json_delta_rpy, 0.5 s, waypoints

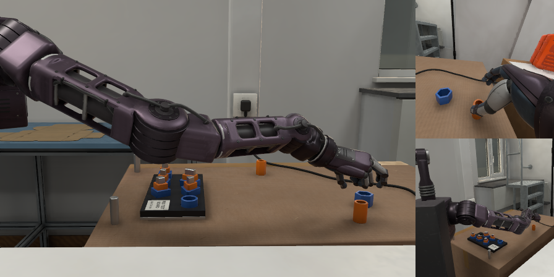R 604 -582 87, 59 2 -81, 35 -90 24, 57, tips 13 5 105, 20 74 105, 5 74 105, -8 34 56, -18 33 50. Base. Camera -144 -902 321, 68 71 -19, 73 -69 1

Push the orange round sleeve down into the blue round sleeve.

{"arm": {"position": {"x": 2.1, "y": -3.9, "z": -17.8}, "rotation": {"roll": -1.0, "pitch": -0.4, "yaw": -3.0}, "grip": 0.71, "thumb": {"thumb_x": 0.0, "thumb_y": -0.8, "thumb_z": -0.1}, "index": {"index_x": 0.0, "index_y": 0.1, "index_z": 0.0}, "middle": {"middle_x": 0.0, "middle_y": -0.1, "middle_z": 0.0}, "ring": {"ring_x": 0.0, "ring_y": 0.0, "ring_z": 0.1}, "little": {"little_x": 0.5, "little_y": 0.1, "little_z": -0.9}}}
